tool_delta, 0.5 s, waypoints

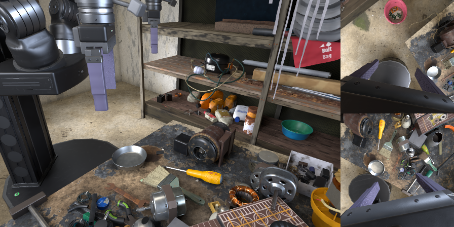R -137 177 443, 0 100 0, 9 0 -100, 110. L -66 164 935, 0 100 0, 9 0 -100, 110. Camera 496, 1 45 89, 100 -2 0

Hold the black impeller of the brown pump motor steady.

R501500573500500500500 L501500573500500500500
